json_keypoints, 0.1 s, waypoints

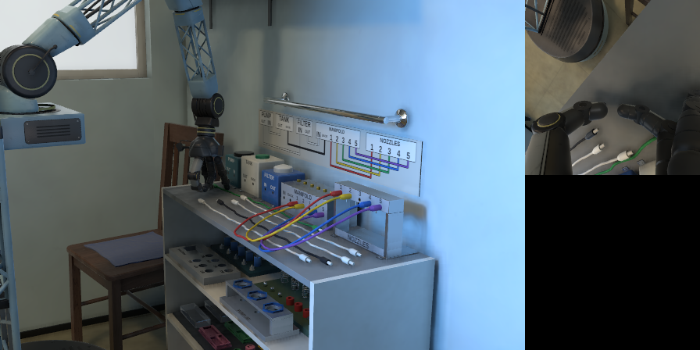R 584 40 25, -15 -11 -98, 79 58 -19, 14, tips 0 -20 158, 30 122 159, 0 18 160, -30 125 157. Camera -270 -1702 491, 52 83 -21, 85 -53 0
{"arm": {"points": [602.2, 53.3, 143.1, 570.8, 30.0, 28.4, 598.0, 49.9, 22.0], "thumb": [0.0, -19.8, 157.6], "index": [30.3, 122.4, 159.0], "middle": [0.0, 17.8, 160.0], "ring": [-30.3, 125.0, 156.6]}}

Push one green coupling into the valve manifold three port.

{"arm": {"points": [572.1, 54.2, 142.7, 541.1, 31.5, 27.8, 567.7, 51.3, 21.6], "thumb": [0.0, -20.0, 157.7], "index": [30.3, 125.2, 156.5], "middle": [0.0, 17.7, 160.3], "ring": [-30.3, 124.2, 157.3]}}
